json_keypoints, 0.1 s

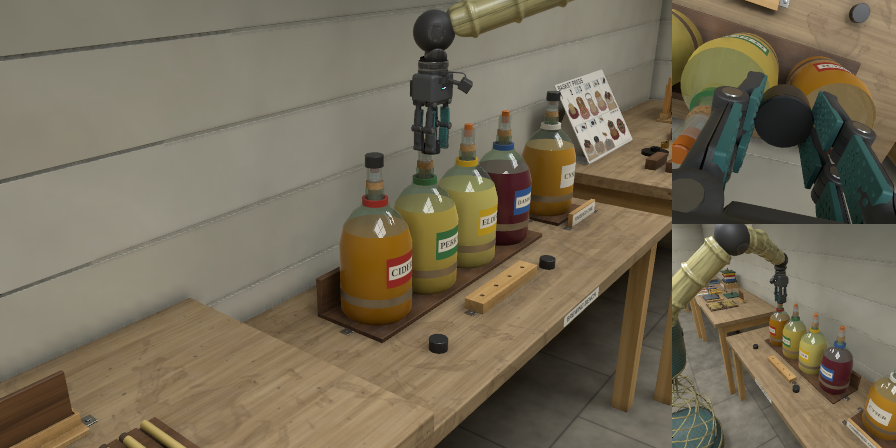R 781 -19 400, 0 1 -100, -9 100 1, 38. Base. Camera -131 1107 770, 69 -63 -36, -68 -73 -3
{"arm": {"points": [781.2, -20.9, 520.3, 783.7, -48.2, 400.0, 778.7, 9.3, 400.7]}, "base": [0.0, 0.0, 0.000]}

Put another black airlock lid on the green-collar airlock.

{"arm": {"points": [813.0, -51.0, 550.1, 815.5, -74.3, 429.9, 811.3, -25.9, 430.2]}}
